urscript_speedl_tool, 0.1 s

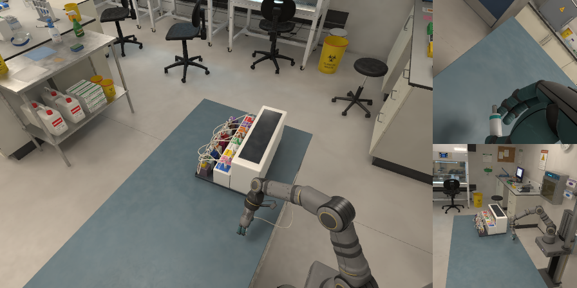R 115 1062 509, 0 100 0, -61 0 -79, 25, tips 13 23 104, 20 61 105, 5 60 105. Base. Camera 1977, -1 72 69, 100 1 0

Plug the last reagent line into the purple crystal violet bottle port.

speedl(in_tool([0.002, 0.002, -0.032, 0.00, 0.00, 0.00]), a=5)
rq_move(176)
set_thumb([0.000, 0.000, 0.000])
set_index([0.000, 0.000, 0.000])
set_middle([0.000, 0.000, 0.000])
set_base([0.000, 0.000, 0.00])
